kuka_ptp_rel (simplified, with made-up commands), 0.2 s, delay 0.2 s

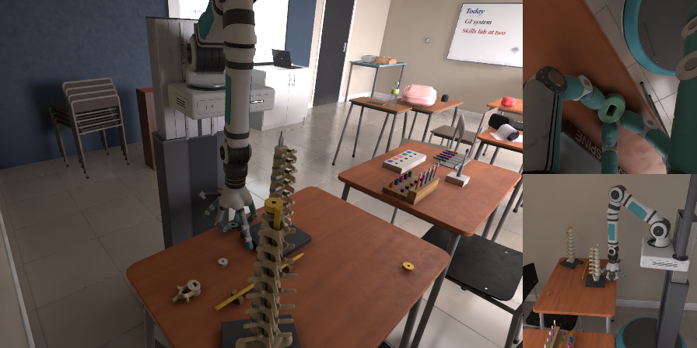R joints 14 52 131 1 -3 -114, 372 -76 1, 0 0 -100, -17 99 0, 24, tips 0 -23 132, 104 -34 137, 11 15 132, -11 15 132, -106 -35 135. Torso joints 764. Base. Camera 1040 -484 574, -72 54 -44, 58 81 5

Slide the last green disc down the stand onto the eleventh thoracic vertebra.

PTP_REL {A1 0.09, A2 -3.96, A3 1.88, A4 -0.02, A5 2.07, A6 -0.07}
GRIP(8.6)
SET_index({index_x -1.0, index_y 0.4, index_z 0.6})
SET_ring({ring_x 0.3, ring_y 0.3, ring_z 1.0})
SET_little({little_x 1.9, little_y 0.7, little_z 0.8})
